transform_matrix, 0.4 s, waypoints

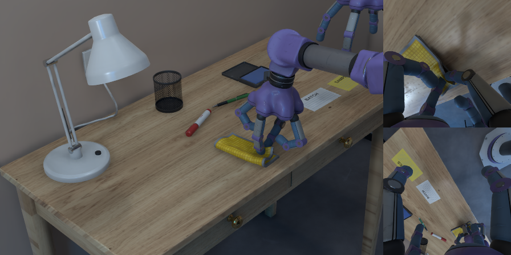R 709 -204 211, 0 0 -100, -19 98 0, 195, tips 0 -110 179, 109 0 179, 0 109 179, -109 0 179. L 773 117 24, 13 14 -98, 8 -99 -13, 2, tips 0 6 176, 34 0 132, 0 -15 181, -34 0 132. Camera -47 1212 917, 60 -61 -52, -73 -68 -5
right matrix: -0.982 -0.190 0.000 0.709 -0.190 0.982 0.000 -0.204 0.000 0.000 -1.000 0.211; gripper: 0.195; thumb: 0.000 -0.110 0.179; index: 0.109 0.000 0.179; middle: 0.000 0.109 0.179; ring: -0.109 0.000 0.179
left matrix: 0.988 0.076 0.131 0.773 0.058 -0.989 0.137 0.117 0.140 -0.128 -0.982 0.024; gripper: 0.002; thumb: 0.000 0.006 0.176; index: 0.034 0.000 0.132; middle: 0.000 -0.015 0.181; ring: -0.034 0.000 0.132

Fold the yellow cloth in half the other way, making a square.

left matrix: 0.988 0.076 0.131 0.772 0.058 -0.989 0.137 0.117 0.140 -0.128 -0.982 0.024; gripper: 0.006; thumb: 0.000 0.022 0.180; middle: 0.000 -0.006 0.176
